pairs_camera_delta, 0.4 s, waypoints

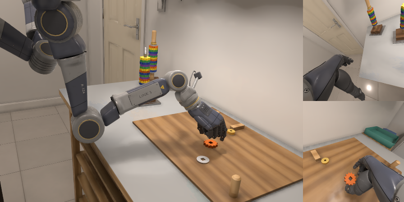R 208 114 956, 16 76 63, 82 25 -51, 39, tips 15 10 125, 15 84 126, 6 44 74, -10 40 66, -21 39 59. L -423 -244 1268, -5 93 37, -40 32 -86, 96, tips 15 12 123, 21 -106 124, 4 -106 125, -13 -107 122, -28 -104 102. Base. Camera 501, 5 -93 -37

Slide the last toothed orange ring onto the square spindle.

R: position x=+1 y=+2 z=-1 rotation rx=-0.1 ry=+0.4 rz=+0.0 grip=+1 thumb thumb_x=-1 thumb_y=+0 thumb_z=+0 index index_x=+0 index_y=+0 index_z=+0 middle middle_x=+0 middle_y=+0 middle_z=-1 ring ring_x=+0 ring_y=+0 ring_z=+0 little little_x=+0 little_y=+0 little_z=+0 | L: position x=+0 y=+0 z=+0 rotation rx=+0.0 ry=+0.0 rz=-0.1 | base forward=+0 left=+0 turn_left=+0.0
